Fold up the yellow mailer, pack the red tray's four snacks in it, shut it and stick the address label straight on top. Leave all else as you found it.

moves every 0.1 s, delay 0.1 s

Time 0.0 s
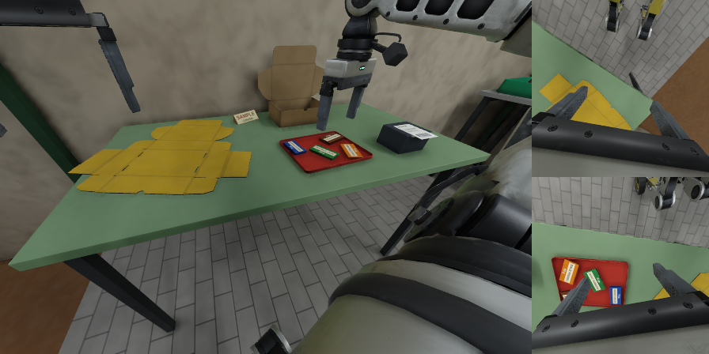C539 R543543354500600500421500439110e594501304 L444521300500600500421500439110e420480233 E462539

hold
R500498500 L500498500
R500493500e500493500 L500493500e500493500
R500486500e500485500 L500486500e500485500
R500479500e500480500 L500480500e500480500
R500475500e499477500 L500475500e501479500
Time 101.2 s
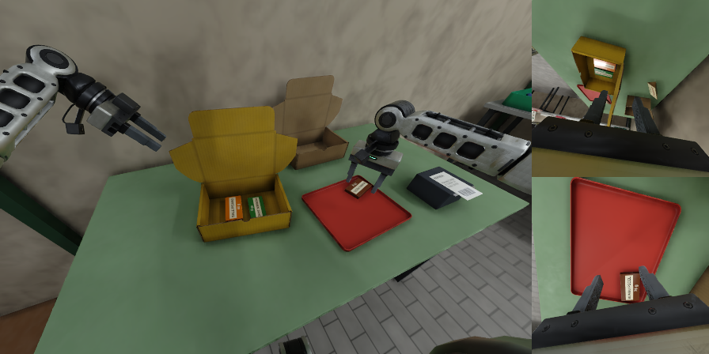C542 R575598348500600500426500567064e611545286 L431562352561579509482503598044e400541278 E488541

R521522536500510499500
R514522524
R508517513501501499500
R502508505
hold
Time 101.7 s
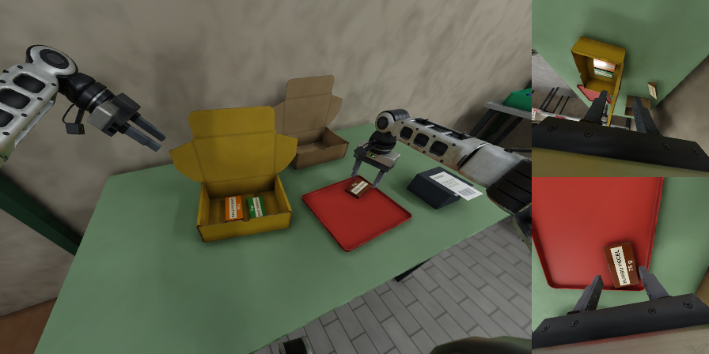C542 R587609364500600499437501578064e603550294 L431562352561579509482503598044e400541278 E488541

R499500500
hold
R497502497500501500511
R491505492
R489510491
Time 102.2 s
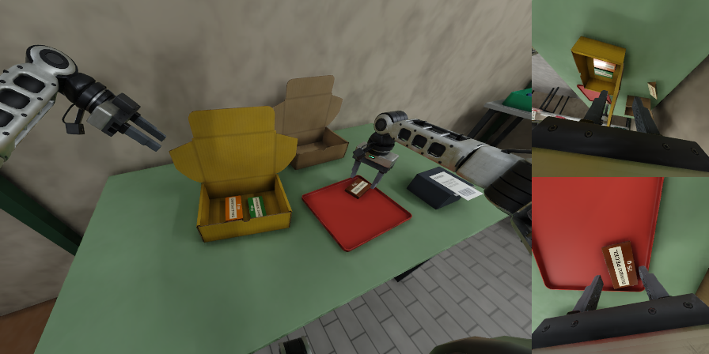C542 R586610364501600500438501578065e603550294 L431562352561579509482504598044e400541278 E488541

R494517495
R498519498e499503500
R500516499
R500509500
R500504500
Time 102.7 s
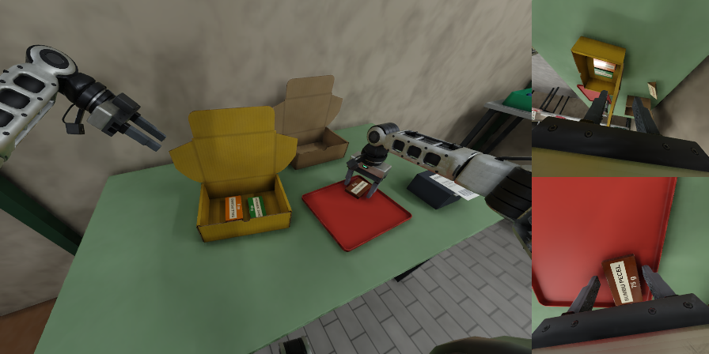C542 R583617361501600500438501578075e603552293 L431562352561579509482504598044e400541278 E488541

hold
R500500500
hold
R500500500500500500476
hold
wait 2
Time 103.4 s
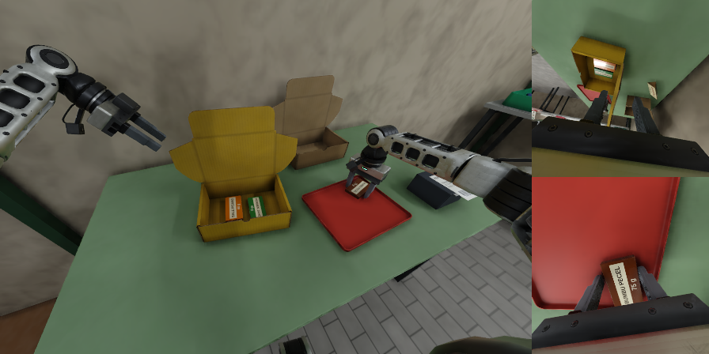C542 R583619361501600500438501578054e603553293 L431562352561579509482503598044e400541278 E488541

hold
R500500500500500500496
R500494500
R500482500
R496469496500499500500
R490461487500498500500
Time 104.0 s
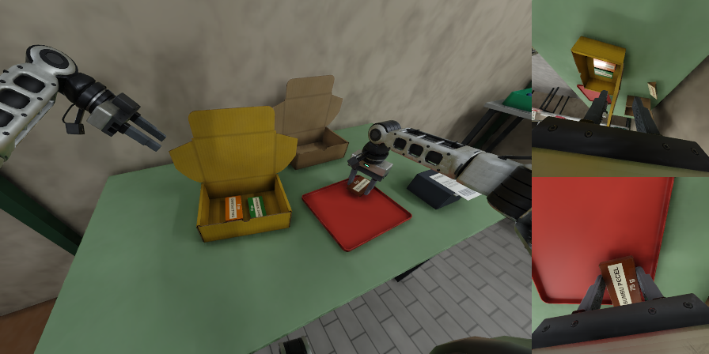C542 R583613361501600500438501578053e604551292 L431562352561579509482504598044e400541278 E488541

R482462475500493500500
R476470463500487501500
R468479459499483501500
R458484465499480500500
R450487477499479500500e490500512
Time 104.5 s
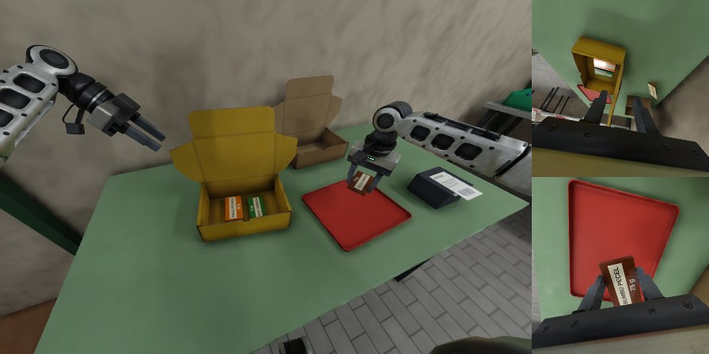C542 R570597344500600500422500563053e611546286 L431562352561579509482503598044e400541278 E488541

R443490490499480500500e477503525
R440493498499480500500e469504531
R440494500500481500500
R441494500500482501500
R441494499500482501500
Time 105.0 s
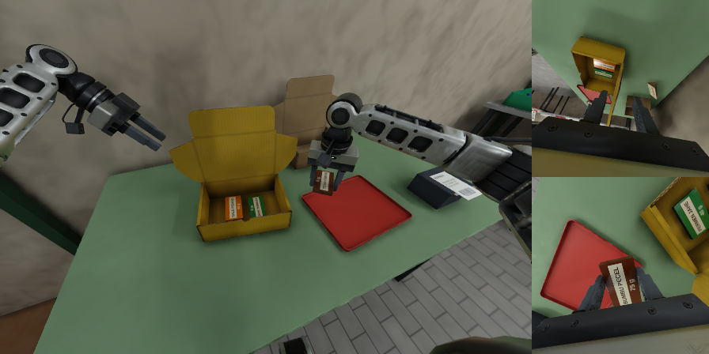C542 R535591340500600500404500526053e594547301 L431562352561579509482503598044e400541278 E488541

R441494499500481500500
R441495498500481500500
R442501497500482500500
R445510497500483500500
R454524498501486501500e463507506
